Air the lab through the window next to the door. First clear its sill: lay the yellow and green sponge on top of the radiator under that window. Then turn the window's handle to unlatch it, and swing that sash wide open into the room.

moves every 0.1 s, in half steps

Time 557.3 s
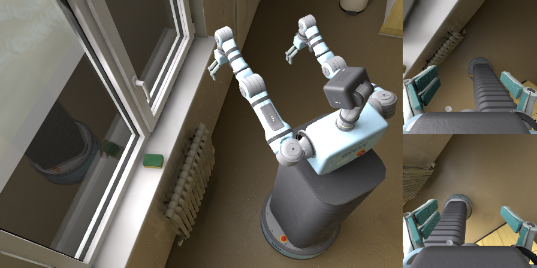C561 R589870557500600500589500545120e615831506 L495830509500600500589500545120e520792458

hold
R500502500 L500504500
R500512500e500514500 L500512500e500514500
R500526500e500528500 L500526500e500526500
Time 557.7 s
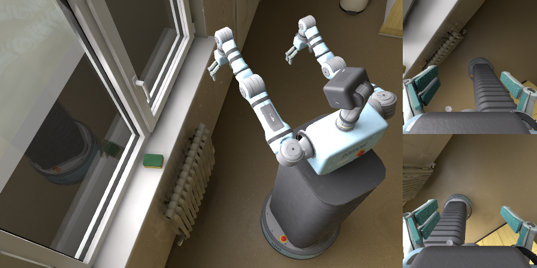C561 R589872557500600500589500545120e615832506 L494832509500600500589500545120e520793458

R500540500e500542500 L502540499e500542500
R500548500e500548500 L502548499e499556503
R500554500e500552500 L500554500e497564504
R500554500e500552500 L499554498e499558503
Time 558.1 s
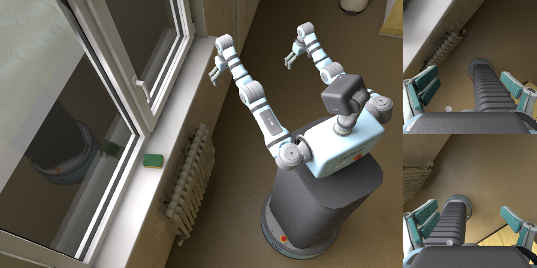C561 R589883557500600500589500545120e615842506 L494843509500600500589500545120e520804458

R500550500e500550500 L501550497e500550500
R499546498e500548500 L501546497e500546500
R501544497e500546500 L501544497e500546500
R502546499e500548500 L501546497e500546500
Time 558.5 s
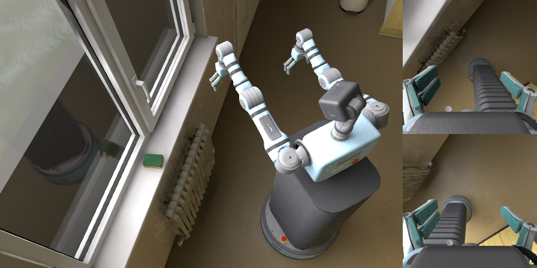C561 R589891557500600500589500545120e615852506 L494852509500600500589500545120e520814458

R500546500e500548500 L502548499e500548500
R500546500e500546500 L502546499e500546500
R500546500e500546500 L502546499e500546500
R500544500e500544500 L501544497e500544500
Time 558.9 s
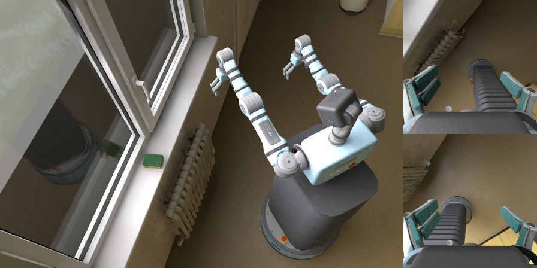C561 R589903557500600500589500545120e615862506 L495863509500600500589500545120e520824458

R500534500e498540501 L501536497e503530496
R499524498e498530501 L499524498e502516495
hold
hold
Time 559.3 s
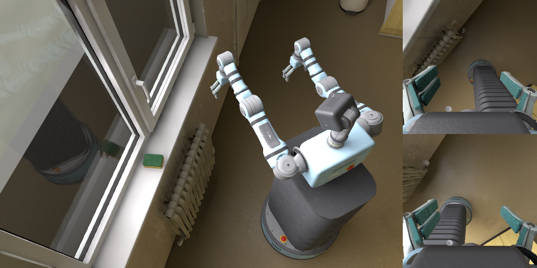C561 R589907557500600500589500545120e615868506 L494867509500600500589500545120e520829458

R502500499
hold
hold
L477510502504494505482
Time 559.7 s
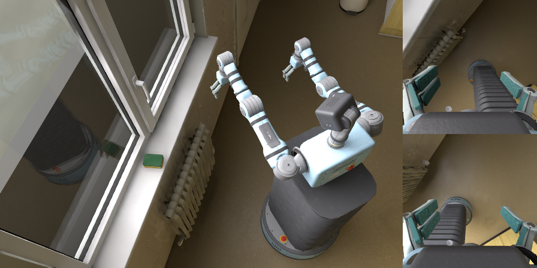C561 R589907557500600500589500545120e615868506 L494867509500600500589500545120e520828458

L451518504509488509500
L423526502513480514500
L407532496515476517500
L395534489515472522500
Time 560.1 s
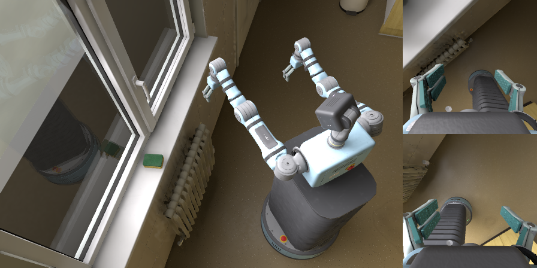C561 R589907557500600500589500545120e615868506 L478873509489599509581504558102e515837457

L395532480514472524500
L398530469514470524500
L405528460514470524500
L411526450514470524500
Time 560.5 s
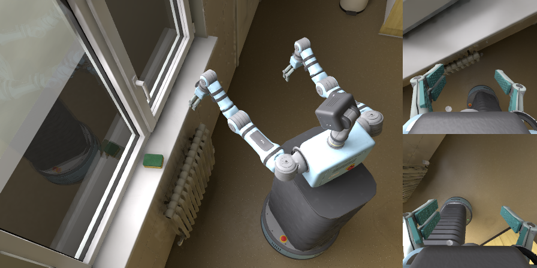C561 R589907557500600500589500545120e615868506 L457879502471595514566509575102e507851453

L414524442512468525500
L423522437512470525500
L430520434512470525500
L438516428510470526500
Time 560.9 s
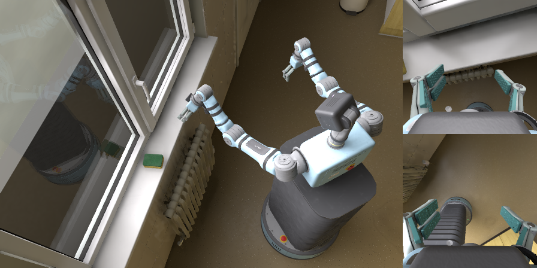C561 R589907557500600500589500545120e615868506 L443883490454588515549511587102e501867444

L443514423510472526500
L448512421511472528500
L453512416511472528500
L458510414509472527500
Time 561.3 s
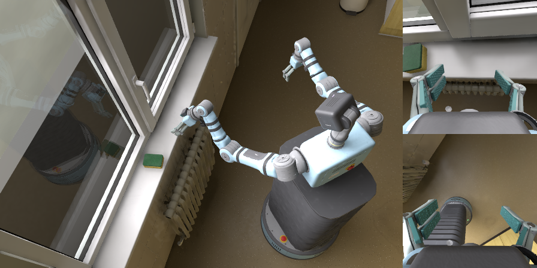C561 R589907557500600500589500545120e615868506 L431886471433574510525510596102e496881430

L461508410509474527500
L464504408509474527500
L468502407509474527500
L470500401508472530500
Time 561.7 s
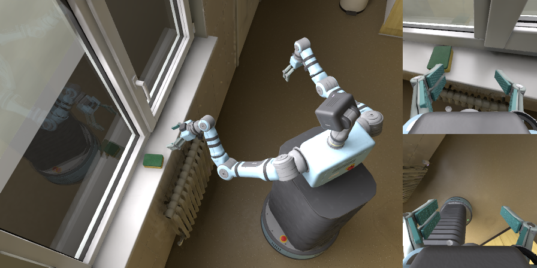C561 R589907557500600500589500545120e615868506 L423886452419558501506506600102e493889412

L473498400506472530500
L478496404505476529500
L482494409504478527500
L486492427502484521500
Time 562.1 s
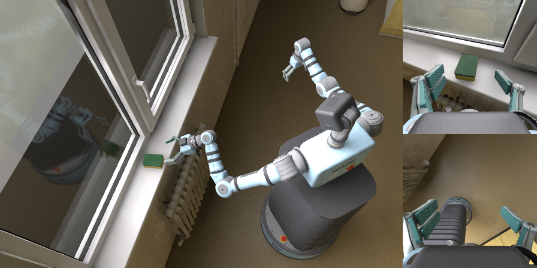C561 R589907557500600500589500545120e615868506 L419885433409541490489501599102e490888390

L491492449501488515500
L496496473
L499500489499496503500
hold
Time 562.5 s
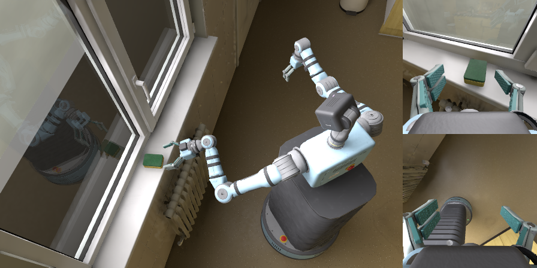C561 R589907557500600500589500545120e615868506 L418885428407535487486500599102e489885382

L500500500
L498502501500500500500
L494512501500506504500
L485526501500514509500
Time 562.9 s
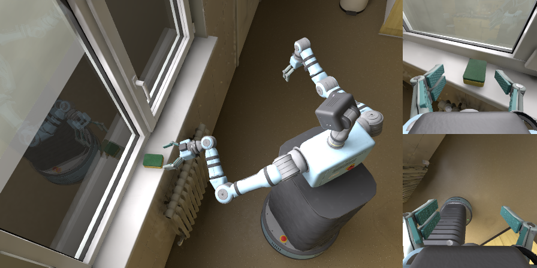C561 R589907557500600500589500545120e615868506 L417886428406533489488500599102e490885382

L470542503499522516500
L458552505500524518500
L445550507500520513500
L436542506500514509500
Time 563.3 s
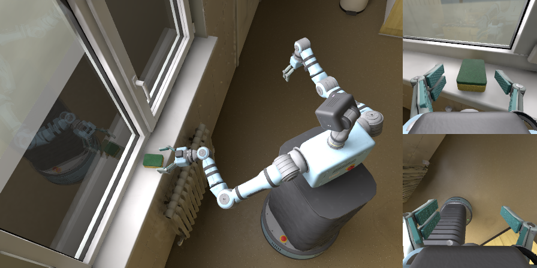C561 R589907557500600500589500545120e615868506 L409895429403524501501500600102e492886375

L444530505
L462518503500504500500
L481506502
hold
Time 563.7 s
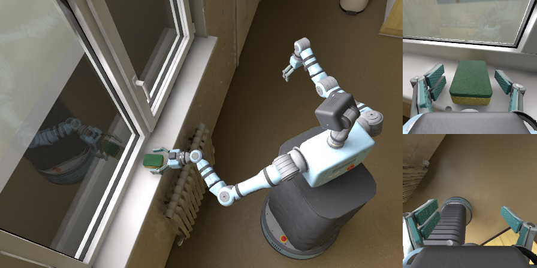C561 R589907557500600500589500545120e615868506 L400900430403523504504500600102e492889379

L502500499
hold
L500500500500500500460
L500500500500500500460
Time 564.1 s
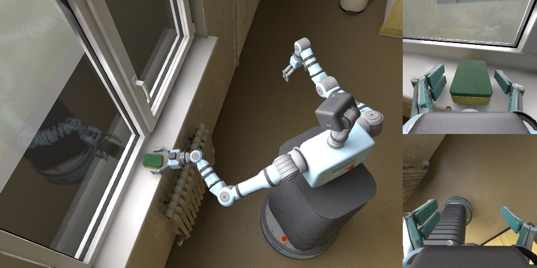C561 R589907557500600500589500545120e615868506 L400900430403523505505500600096e492889379

L500500500500500500460
L500498500500500500460
L502498499500500500477
hold
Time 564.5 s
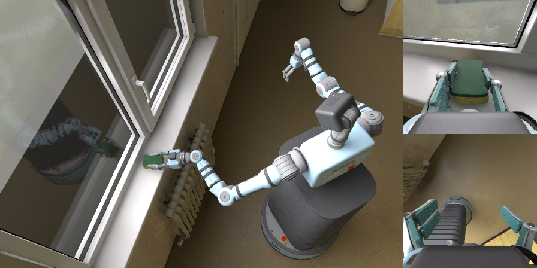C561 R589907557500600500589500545120e615868506 L400899430403523505505500600051e492889379

L500498500
L505486497
L515472495500500500496
L520466495
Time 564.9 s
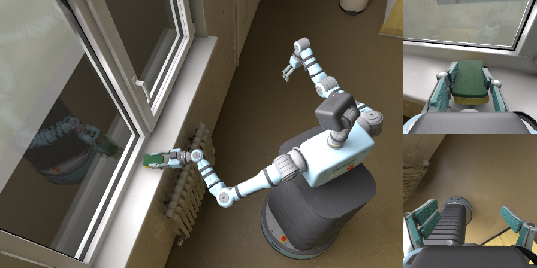C561 R589907557500600500589500545120e615868506 L402896429403523505505500600050e491886377

L517468494
L510480497
hold
L500498500
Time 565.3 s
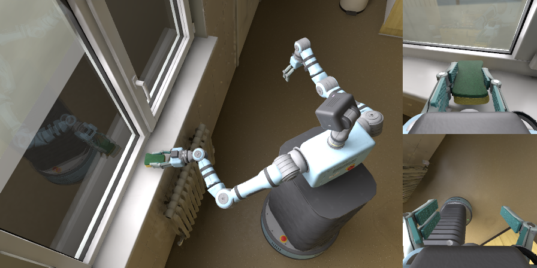C561 R589907557500600500589500545120e615868506 L404893429403523505505500600050e490883374

hold
L504498500
L521498503498500505500
L546496507496500511500
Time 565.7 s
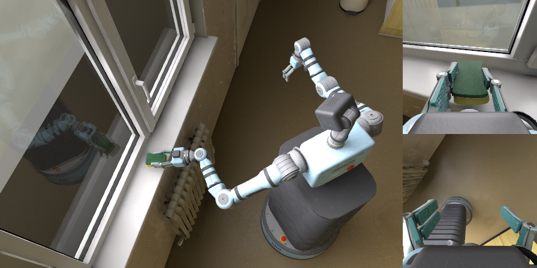C561 R589907557500600500589500545120e615868506 L407892429402521504505501600050e491883374

L569496509498502514500
L588496508501502515500
L599504503503502516500
L599516494506502513500
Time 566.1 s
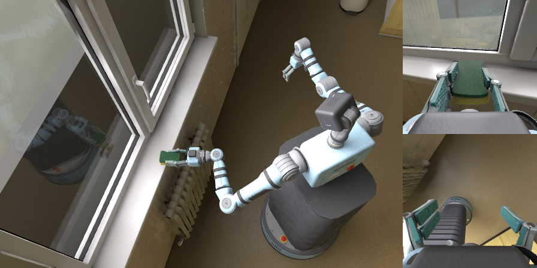C561 R589907557500600500589500545120e615868506 L426893430401510506506501600050e495887369

L595536485508502507500
L583556478508502503500
L556576473505500497500
L529592473504500494500
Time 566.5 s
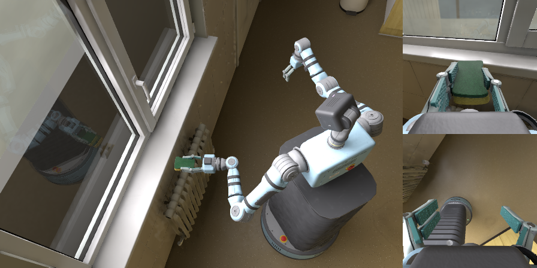C561 R589907557500600500589500545120e615868506 L441905426401509508508496600050e506896362

L502602477501498493500
L481604480498498492500
L467604483496498491500
L461602483496498491500
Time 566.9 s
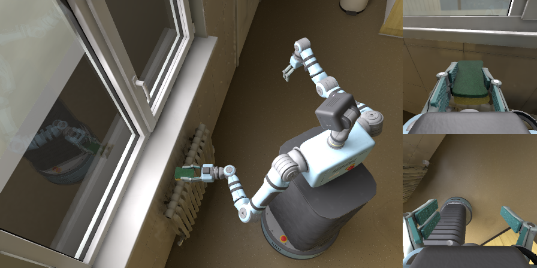C561 R589907557500600500589500545120e615868506 L436927422401513506506497600050e515904363

L457596485496500491500
L454594487496500491500
L454596487497500488500
L457592490497500488500
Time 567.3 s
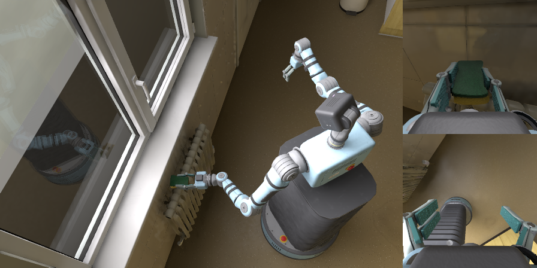C561 R589907557500600500589500545120e615868506 L426947419402518505505500600050e517910373

L467580492
L478570495499500494500
L491554500
L496540502500500496500
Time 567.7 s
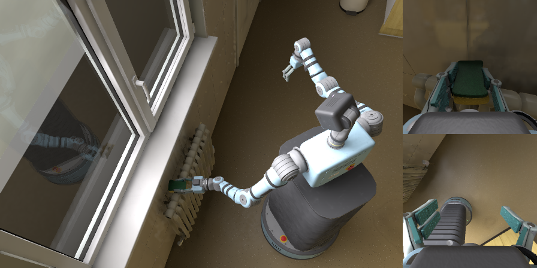C561 R589907557500600500589500545120e615868506 L422960418402521505506500600050e517913384

L498522501
L500508500
hold
hold
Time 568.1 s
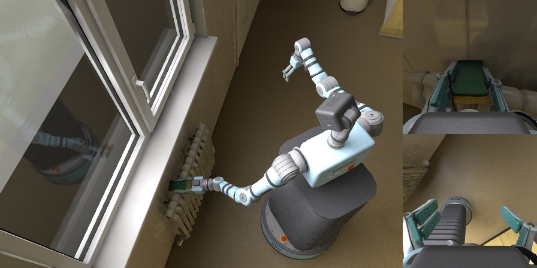C561 R589907557500600500589500545120e615868506 L422962419403522505506500600050e516913387

L499502498500500500539
hold
L500500500
hold
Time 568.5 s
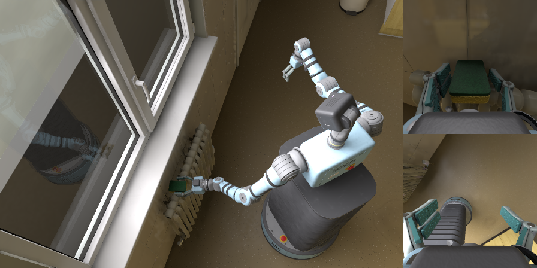C561 R589907557500600500589500545120e615868506 L422962418403522505506500600081e516913387

hold
hold
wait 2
R504524498 L508476498
R507552497 L521452497
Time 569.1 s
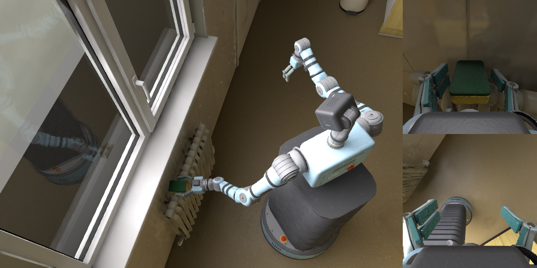C561 R589908557500600500589500545120e615869506 L422961418403522505505500600089e517913385

R514574491 L538428500501500502500
R517584489502502499500 L551414504
R520588486501502497500 L546404517499498503500
R522592481 L537396531
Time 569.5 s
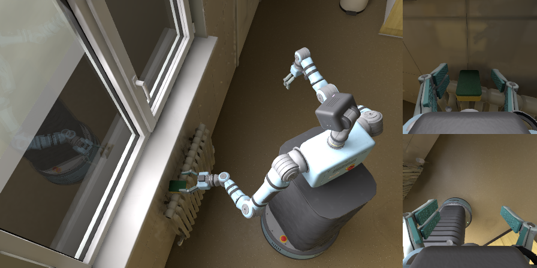C561 R592925555501600500590499545120e618881503 L432944419403523505505500600089e518909370

R523590478 L525394541497500504500
R524584475 L516396546497500504500
R525586470501502497500 L509392551
R527584469 L505392551499500503500
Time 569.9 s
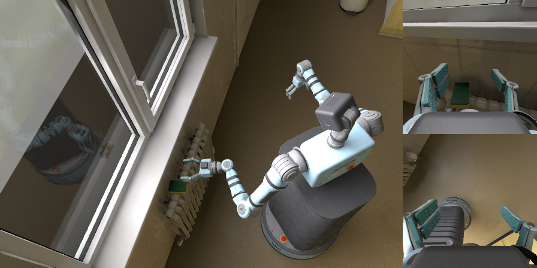C561 R597944550502600500590498544120e622894496 L436923429403522504505501600089e513906370

R529582464 L503390552
R531580463502500499500 L500392551499502503500
R532576460 L499392547499504503500
R533576457501500497500 L498390546499504503500
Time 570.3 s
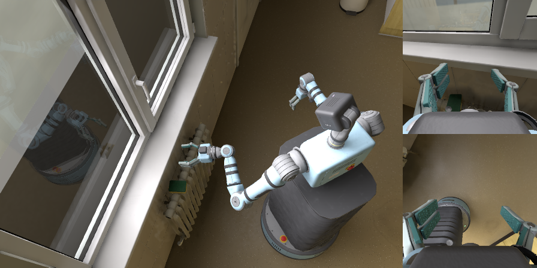C561 R603961542503600501590497544120e628905487 L436900439403522505506502600089e506904380

R532572456 L499392543501504502500
R532568456502500499500 L498390541501506502500
R530556461 L497388539501506502500
R524540471502500499500 L498388537501508502500
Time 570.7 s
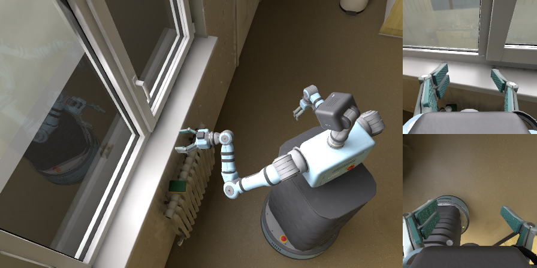C561 R610975533504600502590496544120e633913478 L436877448403522509509503600089e498899394

R512520483 L497390535503508501500
R504506494 L493390532503510501500
L491388531502510499500
L490386529502512499500
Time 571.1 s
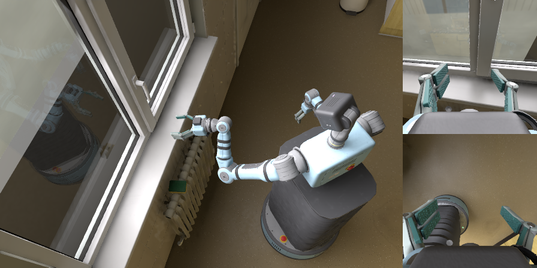C561 R612978531505600502590495544120e635914475 L435857454404523514515502599089e493889411

L487386528502512499500
L483388528502512499500
L475392530501514497500
L463398534499514494500
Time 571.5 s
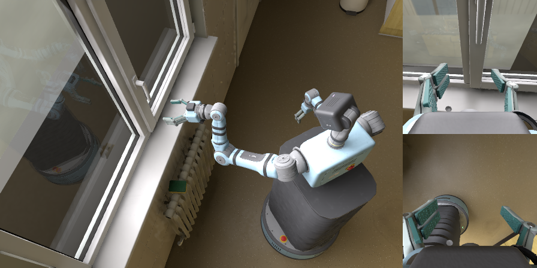C561 R612978531505600502590495544120e635914476 L430831461407527523525501597089e490871426

L441420535498512487500
L422446536497508484500
L418478533496506482500
L428502526496502487500
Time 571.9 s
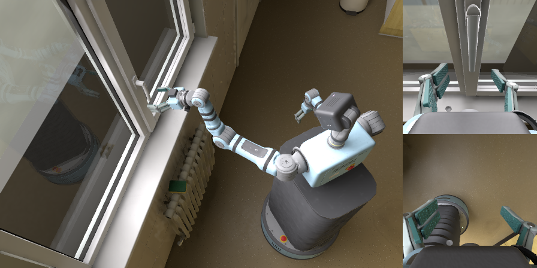C561 R612978531505600502590495544120e635914476 L416819469413539528531500595089e490848434

L443510521499500494500
L460510515
L479506508
L492502502
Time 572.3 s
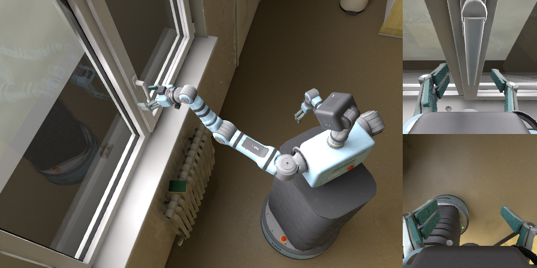C561 R612978531505600502590495544120e635914476 L407821472414543528531500595089e491840434

hold
hold
L500502500500500500460
L500500500500500500460
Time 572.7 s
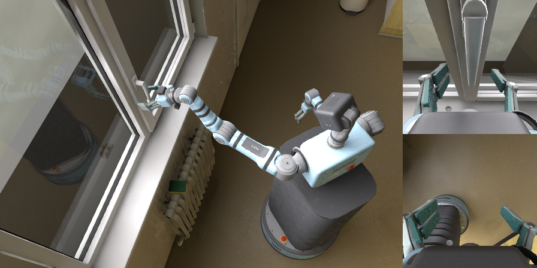C561 R612978531505600502590495544120e635914476 L406821472414542528531500595089e491841434

L500500500500500500460
L500500500500500500460
L500500500500500500460
L500500500500500500462
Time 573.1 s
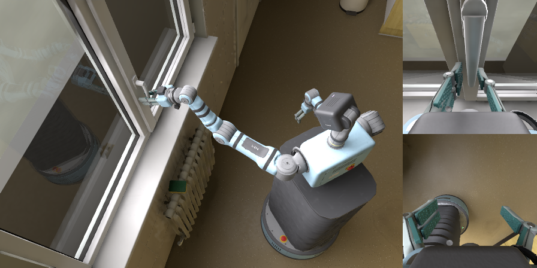C561 R612978531505600502590495544120e635914476 L406821472414542528531500595032e491841434

hold
hold
L499498494500500500500
hold
